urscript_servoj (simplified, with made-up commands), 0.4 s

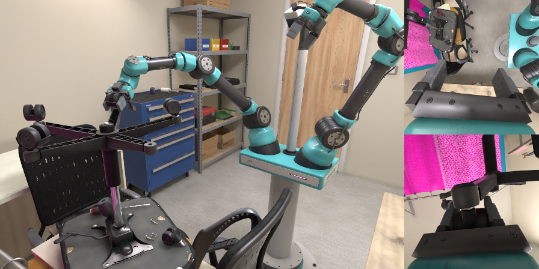R joints 10 38 52 32 45 -63, 831 -410 1191, 76 44 -48, -50 87 0, 48. L joints -50 -9 93 -6 81 121, 331 118 1439, 24 -45 -86, -91 20 -36, 94. Camera 1364 525 1415, -71 -62 -32, -66 76 0
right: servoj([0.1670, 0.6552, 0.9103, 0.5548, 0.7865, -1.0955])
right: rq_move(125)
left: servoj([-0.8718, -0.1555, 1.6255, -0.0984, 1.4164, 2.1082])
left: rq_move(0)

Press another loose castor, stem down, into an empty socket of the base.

right: servoj([0.1690, 0.6590, 0.8971, 0.5861, 0.7921, -1.1146])
right: rq_move(152)
